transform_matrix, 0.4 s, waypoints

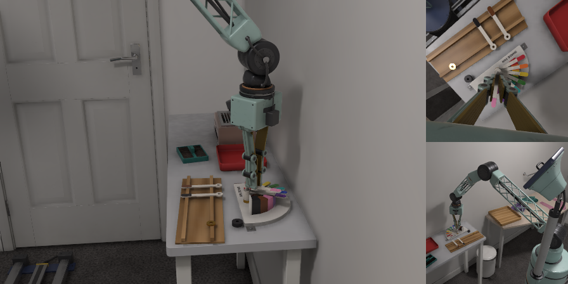R 915 210 87, -2 2 -100, 71 70 0, 10. Base. Camera 723 -994 649, 6 93 -35, 100 -8 -2
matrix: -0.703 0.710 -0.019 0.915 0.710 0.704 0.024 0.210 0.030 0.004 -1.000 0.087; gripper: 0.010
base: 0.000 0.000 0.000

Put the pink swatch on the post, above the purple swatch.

matrix: -0.695 0.710 -0.113 0.917 0.702 0.704 0.109 0.207 0.157 -0.003 -0.988 0.077; gripper: 0.008
base: 0.000 0.000 0.001
